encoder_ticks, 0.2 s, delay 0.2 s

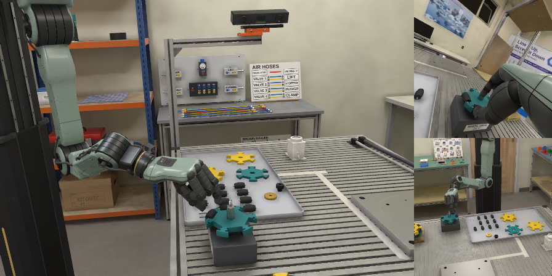R joints 42 -2 116 39 -57 -27, 568 -242 119, 54 4 -84, 82 -26 51, 16, tips 20 31 149, 20 81 150, 8 52 84, -13 50 73. Torso joints 731. Base. Camera 687 -980 517, -15 94 -30, 99 14 -4
2529,2029,3372,2490,1402,1740,16,20,31,149,20,81,150,8,52,84,-13,50,73,731,0,0,2048

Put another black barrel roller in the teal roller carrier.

2356,2025,3424,2140,1399,2086,16,20,31,149,20,81,150,8,52,88,-13,49,79,731,0,0,2048
